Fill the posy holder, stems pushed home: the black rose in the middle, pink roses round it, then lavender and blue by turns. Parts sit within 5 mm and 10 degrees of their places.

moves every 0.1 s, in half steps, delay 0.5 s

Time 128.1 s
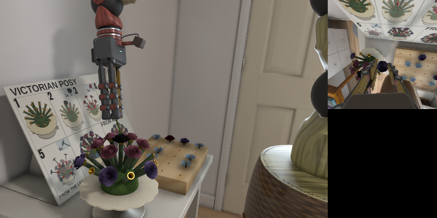C515 R467547410519594471529522593034e546434410

R498502498498500500500
hold
hold
hold
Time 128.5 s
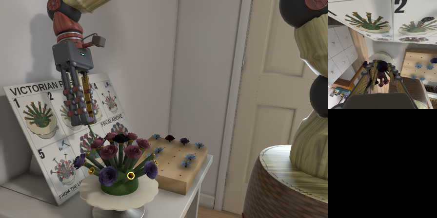C515 R455550403530589465536524590034e531445410

hold
R509502496500500498500
R515508493499500496500
R517512492
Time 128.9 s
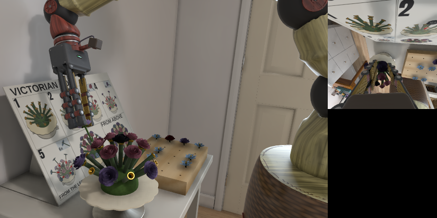C515 R455551403530589464536524590034e529446410

R515510493
R517510492
R517512492498500498500
R513512493495500495500
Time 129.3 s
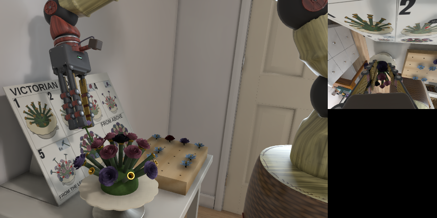C515 R456552402531588464536524590034e529446410

R509514496494500491500
R511518495491500488500
R516520490492500490500
R518518490494500493500
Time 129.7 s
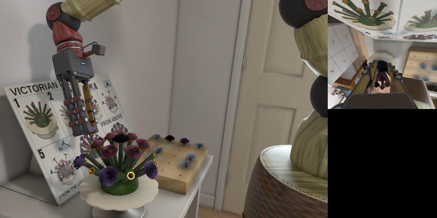C515 R459555400531588463537524590034e530446410

R516510490
R513506495500500498500
R509504496
R506502499
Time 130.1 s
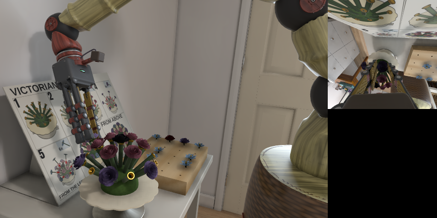C515 R461559398538583459539526588034e526450411

hold
hold
R502496502
hold
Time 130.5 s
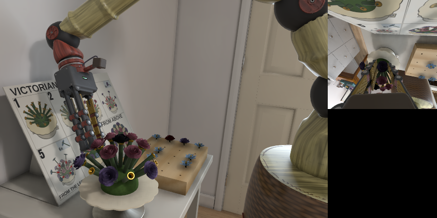C515 R463562397539582458539527588034e526451410

hold
hold
R502498502500500500505
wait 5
R501492504
R496482509
